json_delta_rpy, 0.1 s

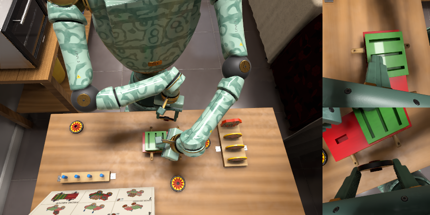R 350 3 112, 25 -12 -96, -40 -92 1, 63. L 458 -54 90, -28 -46 -84, -87 50 1, 0. Base. Camera 645 -105 885, -40 11 -91, 24 97 1

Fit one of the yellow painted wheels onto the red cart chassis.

{"right": {"position": {"x": 1.2, "y": 14.4, "z": -8.0}, "rotation": {"roll": -1.3, "pitch": -3.3, "yaw": 2.5}, "grip": 0.48}}
